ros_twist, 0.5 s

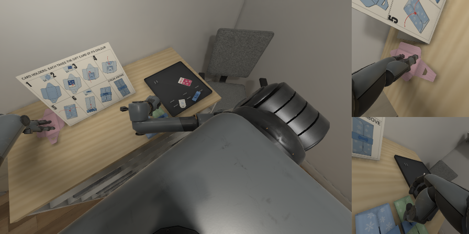R 468 -158 913, 4 -6 -100, 59 -81 7, 14, tips 17 25 108, 26 67 109, 6 44 74, -13 40 67. L 679 403 911, -19 41 -89, -86 37 35, 47, tips 71 -87 87, 34 -145 94, 6 -155 99, -22 -148 93. Base. Camera 100 -38 1529, 36 -28 -89, -61 -79 0

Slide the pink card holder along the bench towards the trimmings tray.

right_twist: {linear: {x: 0.001, y: 0.001, z: 0.000}, angular: {x: 0.00, y: 0.00, z: 0.00}}
right_gripper: {position: 0.014}
right_thumb: {thumb_x: 0.000, thumb_y: 0.000, thumb_z: 0.000}
right_index: {index_x: 0.000, index_y: 0.000, index_z: 0.000}
right_middle: {middle_x: 0.000, middle_y: 0.000, middle_z: 0.000}
right_ring: {ring_x: 0.000, ring_y: 0.000, ring_z: 0.000}
left_twist: {linear: {x: -0.002, y: 0.004, z: -0.006}, angular: {x: 0.00, y: 0.00, z: 0.00}}
left_gripper: {position: 0.047}
left_thumb: {thumb_x: 0.000, thumb_y: 0.000, thumb_z: 0.000}
left_index: {index_x: 0.000, index_y: 0.000, index_z: 0.000}
left_middle: {middle_x: 0.000, middle_y: 0.000, middle_z: 0.000}
left_ring: {ring_x: 0.000, ring_y: 0.000, ring_z: 0.000}
cmd_vel: {linear: {x: 0.000, y: 0.000}, angular: {z: 0.000}}
